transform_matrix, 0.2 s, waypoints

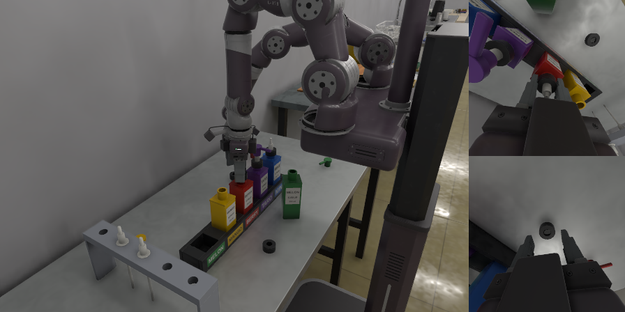R 463 1 55, 0 0 -100, 87 -50 0, 56. L 302 199 168, 0 1 -100, -46 89 1, 37. Base. Camera -181 928 688, 50 -73 -46, -83 -56 -3
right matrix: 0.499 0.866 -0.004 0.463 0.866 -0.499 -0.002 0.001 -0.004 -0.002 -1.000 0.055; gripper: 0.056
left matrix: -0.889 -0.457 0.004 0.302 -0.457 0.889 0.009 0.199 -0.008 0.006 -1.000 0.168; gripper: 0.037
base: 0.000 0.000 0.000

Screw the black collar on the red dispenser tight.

right matrix: 0.499 0.866 -0.004 0.462 0.866 -0.499 -0.003 0.001 -0.004 -0.002 -1.000 0.055
left matrix: -0.895 -0.447 0.010 0.302 -0.447 0.895 0.007 0.199 -0.012 0.002 -1.000 0.168; gripper: 0.027
